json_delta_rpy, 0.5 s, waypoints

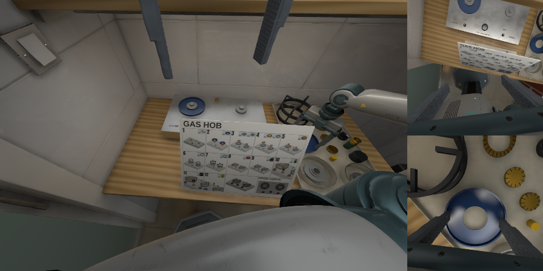R 368 -611 25, 0 0 -100, -91 -42 0, 120. L 310 -95 495, -1 -1 -100, 0 -100 1, 128. Base. Camera 125 -24 582, 58 -16 -80, -27 -96 0

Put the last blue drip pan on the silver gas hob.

{"right": {"position": {"x": 19.7, "y": 20.3, "z": 108.3}, "rotation": {"roll": 0.0, "pitch": -0.2, "yaw": 0.0}, "grip": 0.95}, "left": {"position": {"x": -0.6, "y": 0.4, "z": 0.2}, "rotation": {"roll": 0.0, "pitch": -0.1, "yaw": 0.0}}, "base": {"forward": -0.1, "left": -0.1, "turn_left": 0.0}}
